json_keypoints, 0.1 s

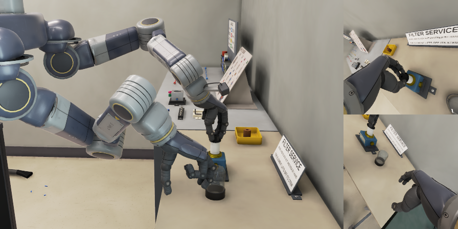R 442 -201 123, 1 1 -100, 93 38 1, 66, tips 15 6 124, 24 87 125, 6 88 125, -10 40 66, -22 39 60. L 546 111 122, 0 0 -100, -70 -72 0, 15, tips 15 -32 124, 23 -63 125, 5 -61 124, -9 -40 60, -21 -40 54. Base. Camera 401 -905 491, 2 96 -28, 100 -2 -1
{"right": {"points": [440.7, -201.4, 243.2, 401.5, -216.9, 122.8, 481.5, -184.3, 123.6], "thumb": [14.7, 5.9, 124.2], "index": [24.0, 87.1, 125.5], "middle": [6.0, 87.5, 125.3], "ring": [-9.8, 40.3, 66.1], "little": [-21.6, 39.2, 59.6]}, "left": {"points": [546.0, 110.7, 241.9, 533.4, 98.6, 121.9, 558.0, 123.8, 121.9], "thumb": [15.1, -31.6, 123.7], "index": [23.5, -63.0, 125.2], "middle": [5.2, -60.6, 124.1], "ring": [-9.5, -39.9, 59.5], "little": [-21.1, -39.8, 53.9]}, "base": [0.0, 0.0, 0.000]}

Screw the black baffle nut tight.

{"right": {"points": [441.0, -200.5, 243.2, 401.7, -216.1, 122.9, 481.8, -183.5, 123.6], "thumb": [14.8, 6.0, 124.2], "index": [24.0, 87.3, 125.5], "middle": [6.0, 87.7, 125.3], "ring": [-9.9, 40.2, 65.6], "little": [-21.2, 38.6, 58.8]}, "left": {"points": [547.0, 111.7, 241.2, 537.1, 108.5, 121.3, 556.2, 114.9, 121.2], "thumb": [18.1, -56.5, 114.5], "index": [21.4, -49.4, 120.1], "middle": [5.2, -51.7, 120.7], "ring": [-9.5, -40.5, 57.8], "little": [-21.1, -40.8, 51.9]}}
